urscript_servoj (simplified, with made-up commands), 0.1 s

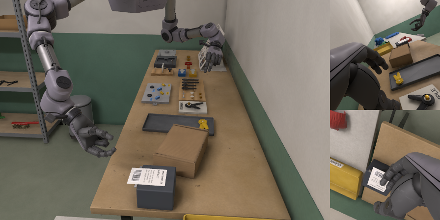R joints -31 71 71 158 -29 84, 387 -641 997, 97 24 0, 0 0 -100, 33, tips 15 23 125, 23 71 125, 5 70 125, -11 40 67, -27 38 60. L joints -19 18 128 73 -71 -44, 320 130 1013, 0 -50 -87, -50 75 -43, 65, tips 15 -7 124, 24 -87 126, 5 -87 125, -11 -40 66, -27 -38 60. Torso joints 618. Base. Camera 927 -1136 1468, -51 74 -44, 82 57 0
right: servoj([-0.5325, 1.2449, 1.2415, 2.7612, -0.5013, 1.4607])
right: rq_move(168)
right: set_thumb([0.015, 0.023, 0.125])
right: set_index([0.023, 0.071, 0.125])
right: set_middle([0.005, 0.070, 0.125])
right: set_ring([-0.011, 0.040, 0.067])
right: set_little([-0.027, 0.038, 0.060])
left: servoj([-0.3392, 0.3187, 2.2286, 1.2679, -1.2437, -0.7722])
left: rq_move(83)
left: set_thumb([0.015, -0.007, 0.124])
left: set_index([0.024, -0.087, 0.126])
left: set_middle([0.005, -0.087, 0.125])
left: set_ring([-0.011, -0.040, 0.066])
left: set_little([-0.027, -0.038, 0.060])
set_torso([0.618])
set_base([0.000, 0.000, 0.0000])

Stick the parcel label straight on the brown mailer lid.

right: servoj([-0.5088, 1.2174, 1.2328, 2.7101, -0.5070, 1.4820])
right: set_middle([0.005, 0.071, 0.125])
right: set_ring([-0.011, 0.039, 0.066])
right: set_little([-0.027, 0.037, 0.059])
left: servoj([-0.3396, 0.3186, 2.2280, 1.2678, -1.2431, -0.7732])
left: rq_move(84)
left: set_middle([0.005, -0.086, 0.125])
left: set_little([-0.027, -0.037, 0.060])
